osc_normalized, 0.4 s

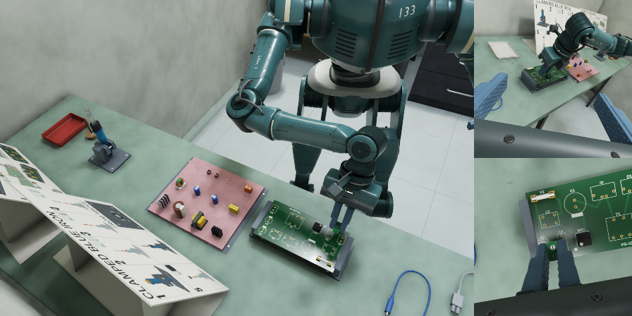R 537 -49 869, 31 -13 -94, -33 -94 2, 12. L 424 218 1039, 37 -90 -24, -91 -40 10, 110. Base. Camera 970 -136 1562, -64 -19 -74, -20 98 -8

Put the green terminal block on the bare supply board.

[0.036, 0.077, -0.074, 0.006, 0.002, -0.023, 1.00, 0.000, 0.000, 0.000, 0.000, 0.000, 0.000, -1.00, 0.000, 0.000, 0.000]
